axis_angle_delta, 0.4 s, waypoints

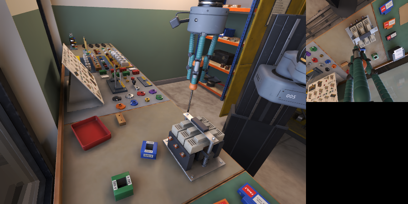R 251 -330 1150, 3 0 -100, 44 90 2, 31. Base. Camera 739 -276 1345, -78 -32 -54, -41 91 4

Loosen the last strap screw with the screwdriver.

position: 0.0 0.0 -0.9; rotation: 0.00 0.00 -1.00 30.8; gripper: 2.0
base: 0.0 0.0 0.0
